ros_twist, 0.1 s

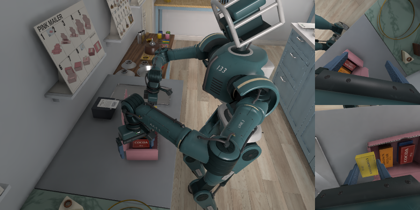R 402 -93 127, 10 -2 -99, 10 100 -1, 48. L 483 266 235, -1 1 -100, 92 39 0, 110. Base. Camera 466 807 869, -9 -78 -62, -99 11 0

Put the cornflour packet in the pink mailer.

right_twist: {linear: {x: 0.120, y: 0.196, z: -0.033}, angular: {x: 0.03, y: -0.06, z: -0.06}}
right_gripper: {position: 0.038}
left_twist: {linear: {x: 0.000, y: 0.000, z: 0.000}, angular: {x: 0.00, y: 0.00, z: 0.00}}
left_gripper: {position: 0.110}
cmd_vel: {linear: {x: 0.000, y: 0.000}, angular: {z: 0.00}}
